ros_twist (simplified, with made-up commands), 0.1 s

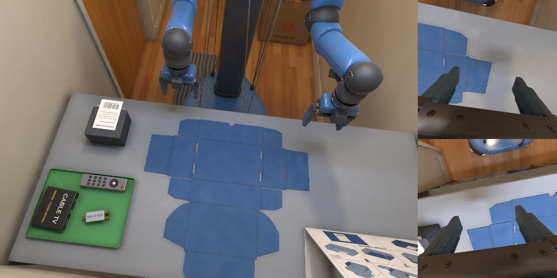R 417 -190 137, 0 0 -100, 0 100 0, 94. L 496 265 179, 0 0 -100, 0 100 0, 94. Base. Camera 923 -73 896, -41 0 -91, -11 99 5

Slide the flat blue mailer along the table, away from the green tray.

right_twist: {linear: {x: 0.000, y: 0.000, z: 0.000}, angular: {x: 0.00, y: 0.00, z: 0.00}}
right_gripper: {position: 0.094}
left_twist: {linear: {x: 0.000, y: 0.000, z: 0.000}, angular: {x: 0.00, y: 0.00, z: 0.00}}
left_gripper: {position: 0.094}
cmd_vel: {linear: {x: 0.000, y: 0.000}, angular: {z: 0.00}}
